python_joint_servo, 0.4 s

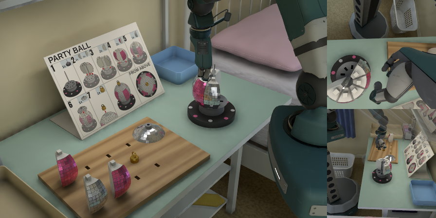R joints 59 30 106 45 -152, 292 -435 224, 3 -59 -81, -5 81 -59, 19, tips 17 22 106, 17 69 107, 6 44 75. Torso joints 691. Base. Camera 351 735 833, 5 -84 -55, -100 -5 -1
arm.servo_j([1.022, 0.523, 1.854, 0.786, -2.653])
arm.gripper.move(0.019)
arm.move_thumb(0.017, 0.022, 0.106)
arm.move_index(0.017, 0.069, 0.107)
arm.move_middle(0.006, 0.044, 0.075)
torso.move(0.691)
base.move(0.000, 0.000, 0.000)

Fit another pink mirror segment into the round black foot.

arm.servo_j([0.770, 0.490, 1.965, 0.750, -2.624])
arm.gripper.move(0.013)
arm.move_thumb(0.017, 0.025, 0.106)
arm.move_index(0.017, 0.066, 0.107)
arm.move_middle(0.006, 0.044, 0.073)
